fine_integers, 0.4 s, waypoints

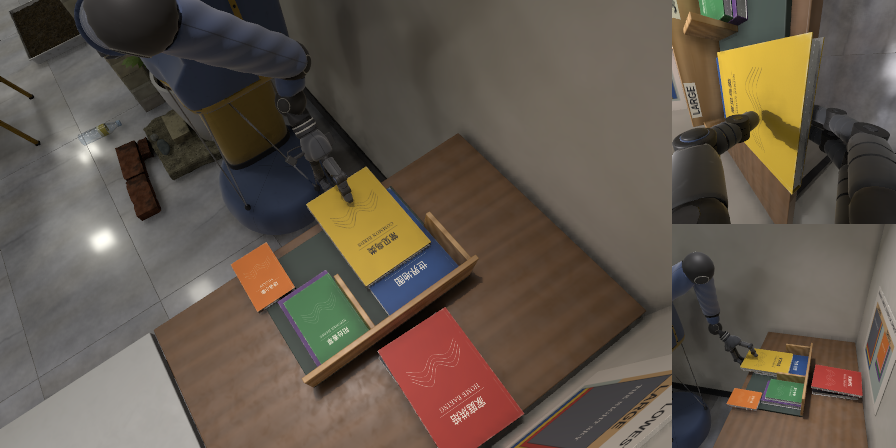R 660 25 46, 73 0 -68, -68 1 -73, 62, tips 0 -44 177, 15 40 178, -15 40 178. Base. Camera 1159 -203 992, -41 16 -90, 55 83 -10
66037,2540,4560,-17288,17365,-7551,6229,0,-4447,17654,1517,4017,17805,-1517,4047,17808,0,0,0

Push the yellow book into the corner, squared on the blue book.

65696,2540,4551,-17299,17371,-7539,5834,0,-4151,17643,1517,3960,17801,-1517,4053,17789,-1,4,3
